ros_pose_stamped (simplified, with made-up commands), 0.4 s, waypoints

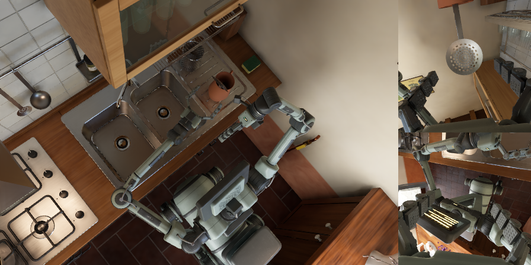R 324 -146 413, 1 48 -87, -6 -87 -48, 116. L 513 -246 285, 18 -96 22, 98 18 -4, 116. Camera 310 290 1548, 8 -29 -95, -64 -75 18
right_pose: {position: {x: 0.3237, y: -0.1458, z: 0.4130}, orientation: {x: -0.968, y: 0.032, z: 0.004, w: 0.250}}
right_gripper: {position: 0.1160}
left_pose: {position: {x: 0.5129, y: -0.2457, z: 0.2851}, orientation: {x: 0.390, y: 0.489, z: -0.510, w: 0.591}}
left_gripper: {position: 0.1158}

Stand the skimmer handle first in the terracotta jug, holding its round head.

right_pose: {position: {x: 0.3238, y: -0.1456, z: 0.4129}, orientation: {x: -0.968, y: 0.032, z: 0.003, w: 0.250}}
left_pose: {position: {x: 0.5053, y: -0.2057, z: 0.2732}, orientation: {x: 0.389, y: 0.490, z: -0.514, w: 0.587}}
left_gripper: {position: 0.1160}
